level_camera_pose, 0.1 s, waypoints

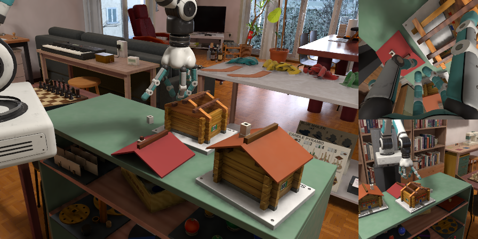R 2 296 898, -2 100 2, 79 2 -61, 19, tips 0 -17 145, 109 -35 133, 11 14 146, -11 14 145, -108 -35 133. Base. Camera 470, 1 39 92, 100 -3 0
R501574474498600502579502439019t500500500i500500500m500500500r500500500l500500500 B500500500

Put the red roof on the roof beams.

R492576464496600503577505437023t500498502i504499496m501502501r499501501l498499498 B500501500
